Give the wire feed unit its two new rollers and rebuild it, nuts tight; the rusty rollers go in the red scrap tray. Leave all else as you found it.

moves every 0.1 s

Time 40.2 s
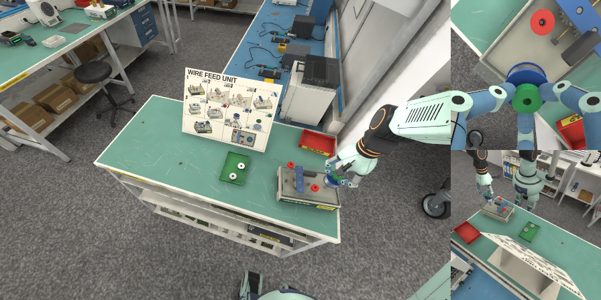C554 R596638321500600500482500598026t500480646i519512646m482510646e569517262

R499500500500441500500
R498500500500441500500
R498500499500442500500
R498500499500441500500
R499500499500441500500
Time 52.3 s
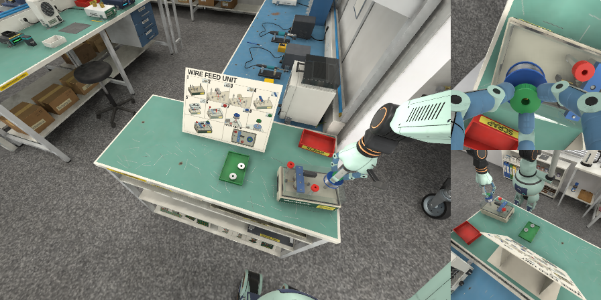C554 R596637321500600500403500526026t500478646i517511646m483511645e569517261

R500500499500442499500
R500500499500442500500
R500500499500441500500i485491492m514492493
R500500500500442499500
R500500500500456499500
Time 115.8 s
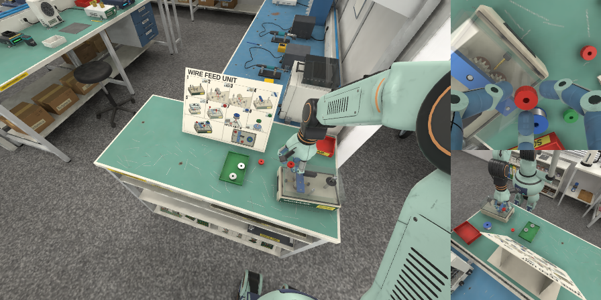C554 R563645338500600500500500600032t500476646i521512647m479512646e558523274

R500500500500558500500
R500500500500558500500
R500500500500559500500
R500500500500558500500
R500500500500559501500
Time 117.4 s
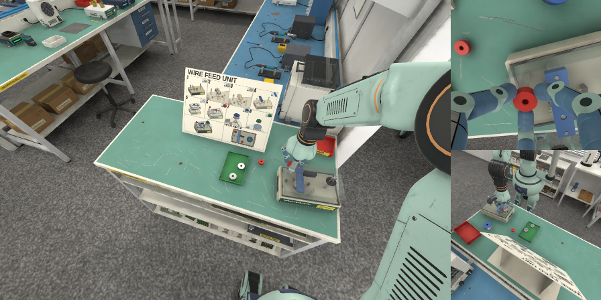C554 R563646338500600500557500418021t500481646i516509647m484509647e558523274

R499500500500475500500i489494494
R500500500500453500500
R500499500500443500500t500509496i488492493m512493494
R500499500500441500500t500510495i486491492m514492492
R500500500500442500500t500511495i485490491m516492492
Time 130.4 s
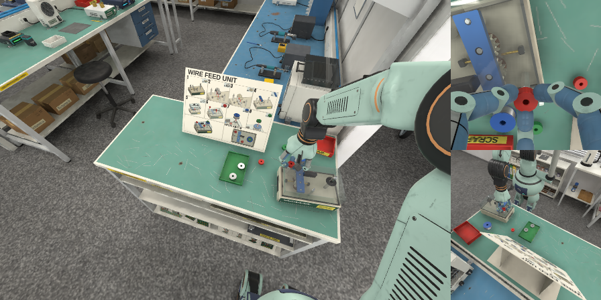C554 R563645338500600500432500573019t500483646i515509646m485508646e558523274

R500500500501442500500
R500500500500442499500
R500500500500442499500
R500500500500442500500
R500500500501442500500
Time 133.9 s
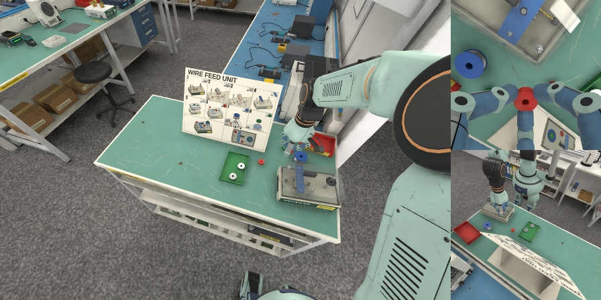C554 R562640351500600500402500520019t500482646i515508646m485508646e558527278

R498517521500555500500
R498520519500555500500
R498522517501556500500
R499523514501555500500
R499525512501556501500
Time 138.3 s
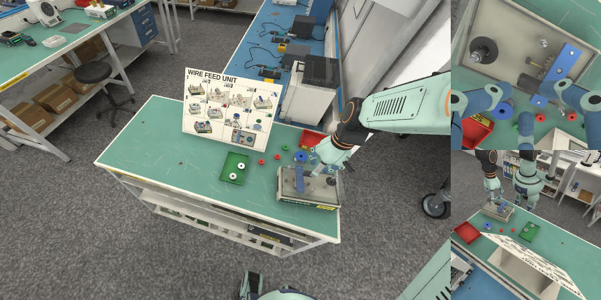C554 R581637327500600501402500521033t500476646i521512647m478512646e564517263

R501503499
R501502500
hold
hold
hold
R500502501
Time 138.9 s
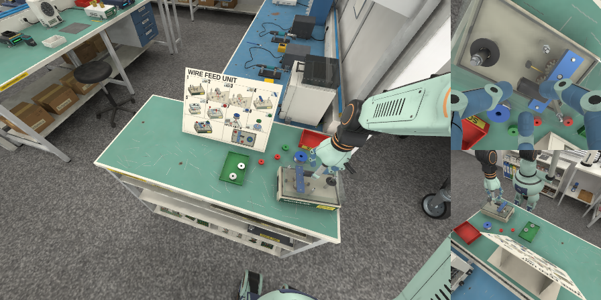C554 R581638326500600500402500519033t500476646i521512647m478512646e564518264

R500506501
R500510501
R500512500
R500513500
R500512500
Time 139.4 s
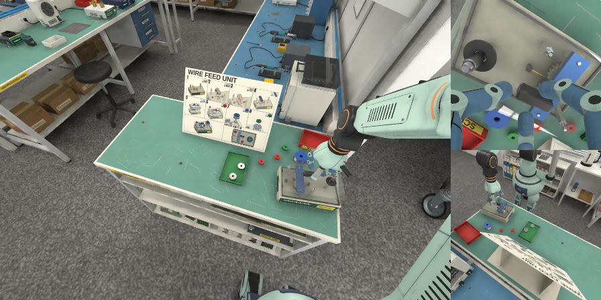C554 R581644327500600500402500519033t500476646i521512647m478512646e565520267

R500510500
R500507500
hold
R500501500
Rt500503500i496498500m504498500
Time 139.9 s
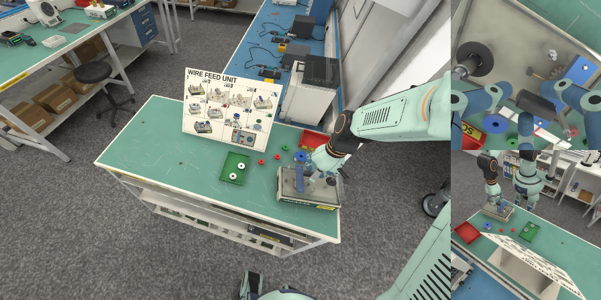C554 R581647327500600500402500519033t500476646i521512647m479512646e565521269

hold
Rt500503500i496498500
Rt500503501i496497500m504498500
Rt500503501i496497500m504498500
Rt500504500i496497500
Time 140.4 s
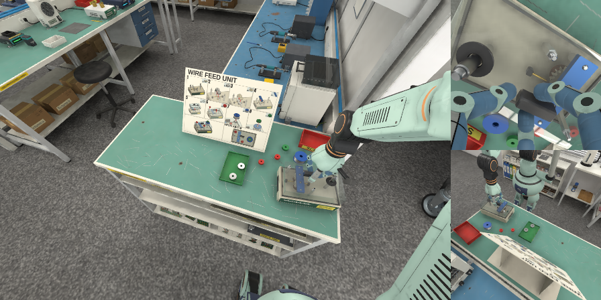C554 R581647327500600500402500519021t500481647i515508647m484509646e565521269

Rt500505500i495498500m504498500
Rt500505500i495498500m504498500
Rt500505500i499500500m501499500
Rt500504498i494496497m505497497
Rt500513492i482490488m517490489
Rt500521487i472484479m528484480
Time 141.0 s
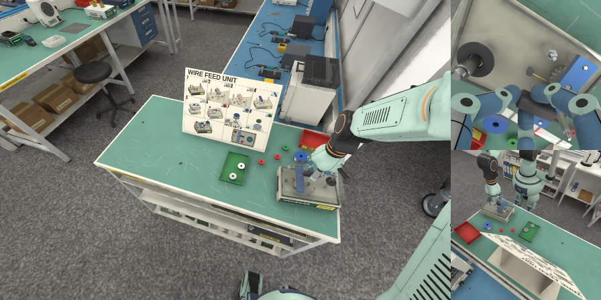C554 R581647327500600500402500519013t500486646i512506647m487508646e565521269

Rt500523485i470483475m530483477
R500498500t500522486i470484476m529484478
Ri471485477m528485479
R500497500t500521487
R500495500
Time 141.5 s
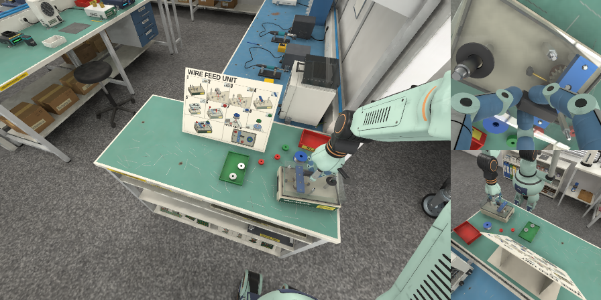C554 R581646327500600500402500519010t500487645i511506646m488506645e565521269

R500489500
R500481500
R500472499500499500500
R500467500
R500466500
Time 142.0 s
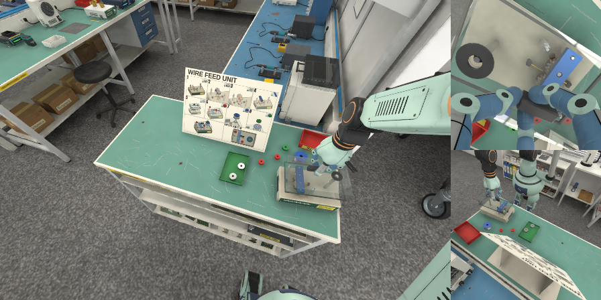C554 R581635327500600500402500518010t500487645i511506646m488507645e564516262

R500468500
R500474500i470485477m529486478
R500481500
R500487500
R500491500
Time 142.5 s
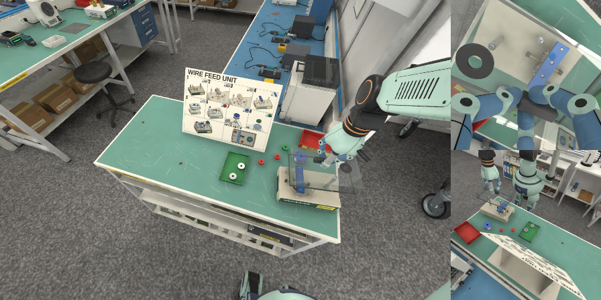C554 R581622327500600500402500518010t500487645i511506646m488507645e562513256

R500495500
R500497500
hold
hold
hold
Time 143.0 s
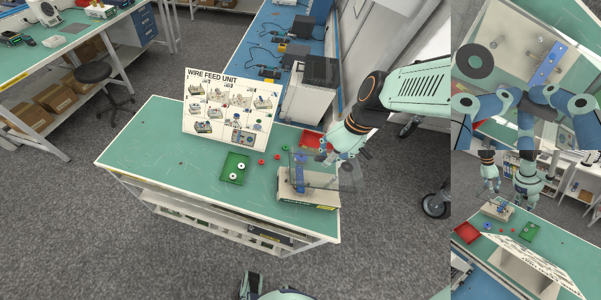C554 R581621327500600500402500518010t500487645i511506646m488507645e562513255

R492496501
R482493503
R469495506
R459498509
R452502510
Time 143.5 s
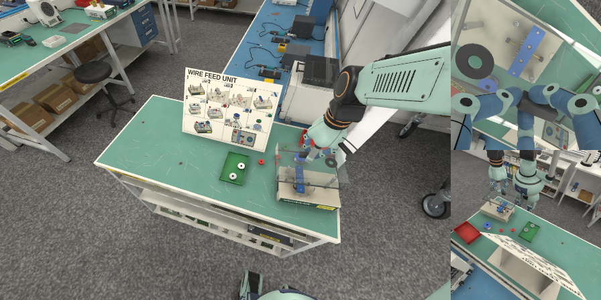C554 R566619330500600500402500518010t500487645i511506646m488507645e558512255

R447505510499501501500
R446506510i469486477
R446507511
R447509511
R447510511
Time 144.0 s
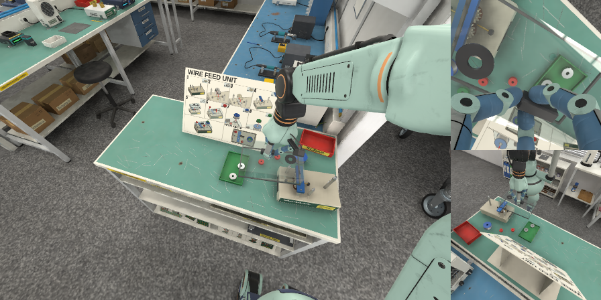C554 R537624336500600499402500519010t500488645i511506646m488507645e550515262

R446511511
R446511511500500502500
R448512511
R447513511
R448514510500500501500t500520488i469486476m530487478
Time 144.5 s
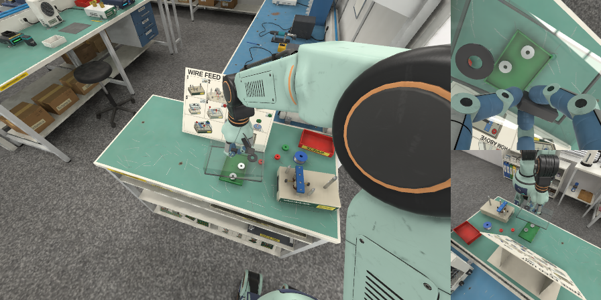C554 R508631342499600499402499519010t500488645i511506646m488507645e538523273

R449514510
R449516511500500501500
R449517511
R450519510500500501500
R450521510
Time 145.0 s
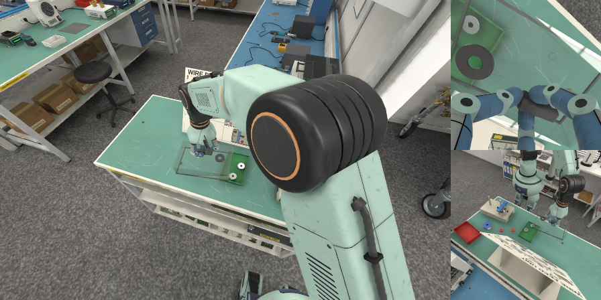C554 R479641348499600498402499519010t500488645i511506646m488507645e522536283

R452524510500500501500
R455528510
R464531508
R473533506
R486525504
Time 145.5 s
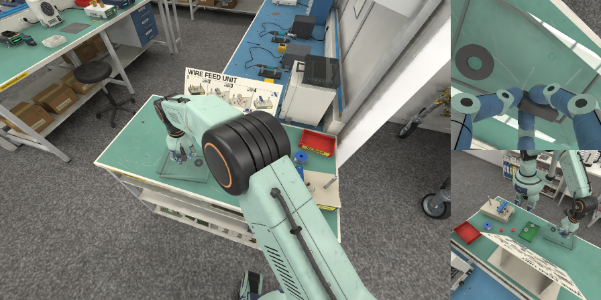C554 R460657353499600498402499519010t500488645i511506646m488508645e508556290

R496517501
R501508500500501501500
R501504500t500515492i475489483m524489485
R500502501t500505498i491496496m509496496
Rt500499500i501500500m499500500
Rt500497500i502502500m497502500
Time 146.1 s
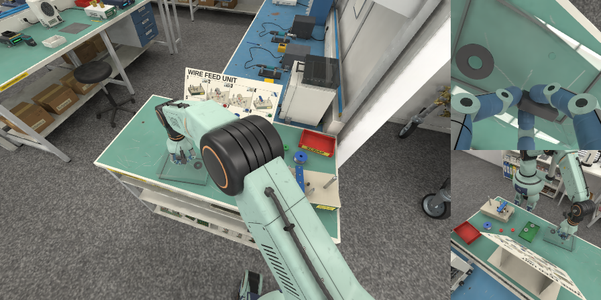C554 R459660353498600498402498520013t500487646i513506647m487508646e507559291

Rt500495500i504503500m496503500
Rt500490500i509506499m492505500
Rt500491501i510507500
Rt500492501i506504500m495502501
Rt500495501
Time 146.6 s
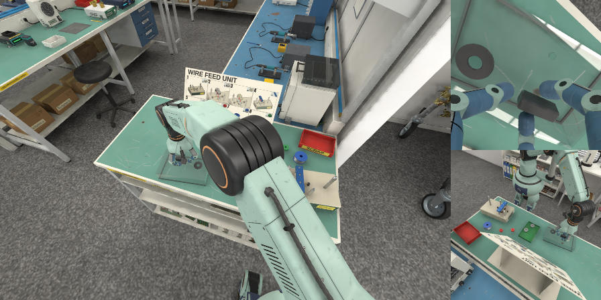C554 R459660353498600498402498520033t500477646i522513646m479512646e507559291

Rt500495501i499500500
Rt500498501
Rt500505499i494497498m505497498
Rt500510497i489493495m511493495
R500499500t500513495i486492493m515491493
R500491500t500497501i504502502m495503502
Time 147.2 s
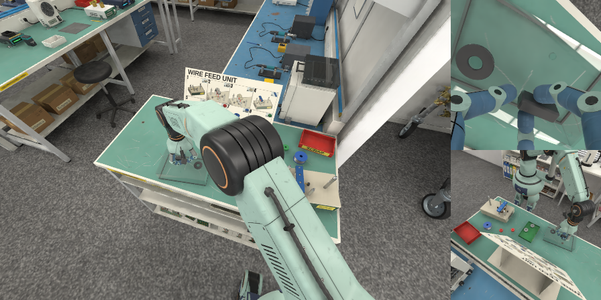C554 R459660353498600498402498520016t500483644i514508643m487507643e507559291

R501484499t500492503i509505504m491506504
R502487499t500490504i510507505m489508505
R502495500t500496502i504503502m495504502
Rt500499500m499501500
R500500500m501499499
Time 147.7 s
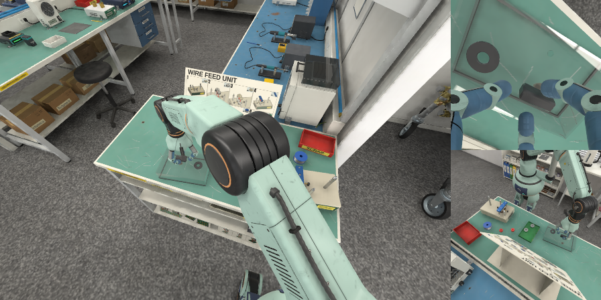C554 R460656353498600498402498520036t500475647i523513647m477514647e508556290

Rt500499499i501500499m499500499
R502495499t500496500i503501500m497501500
R506488499
R517485496i502501500
R530484493
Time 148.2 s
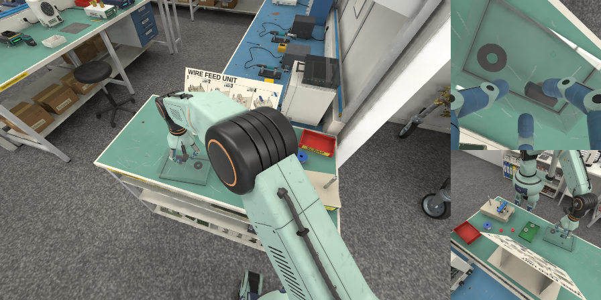C554 R463652352498600498402498520041t500471646i525514647m476514647e510552289

R541485490
R547487488
R549490487500500499500
R549491488
R549492488
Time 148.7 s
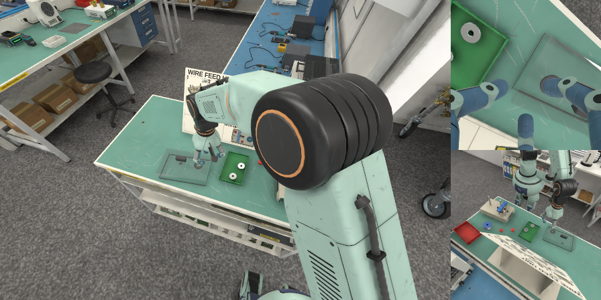C554 R488645345498600499402498520042t500471646i525514647m475514647e525535283

R551493488500500499500
R551494487
R551494487500499499500
R550495487
R550496487500500499500
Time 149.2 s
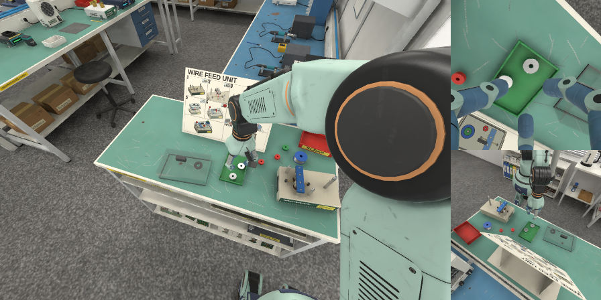C554 R516642338498600499402498519042t500471646i525514647m475514647e540524275

R551496488
R551497488500500499500
R551498487
R550498487
R550500488500500499500
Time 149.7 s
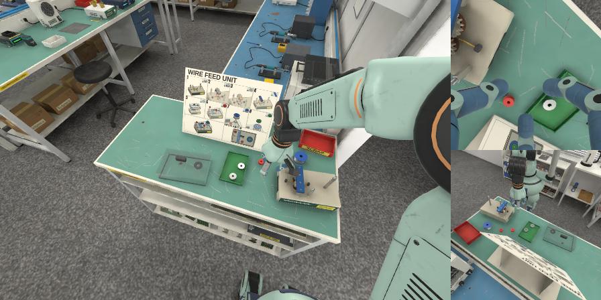C554 R544640331498600500402498519042t500471646i525514647m475514647e551518267

R551501488
R546503488500500498500
R539505490
R528506493
R517506496
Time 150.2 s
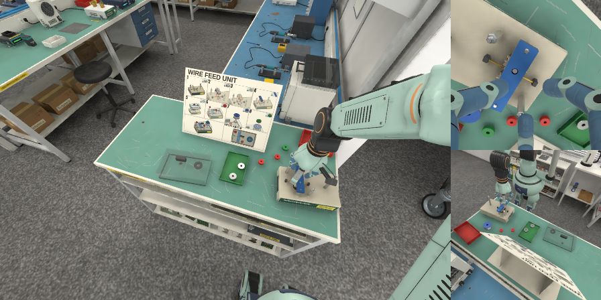C554 R566642325499600500402499519042t500471646i525514647m475514647e559517264

R508505498
R502504499
R500502500
hold
hold
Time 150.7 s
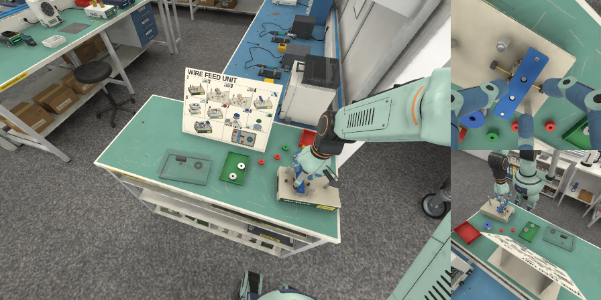C554 R568644324500600500402500519042t500471646i525514647m475514647e560518265

R500502501
R499506501
R499510501
R500512501
R500513500
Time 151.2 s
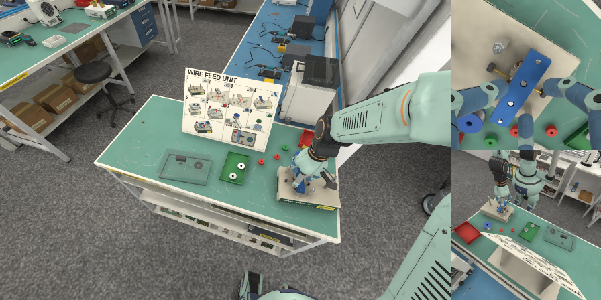C554 R568648324500600499402500519042t500471646i525514647m475514647e560519268

R500512500501500500500
R500509500
R500506500
hold
R500501500
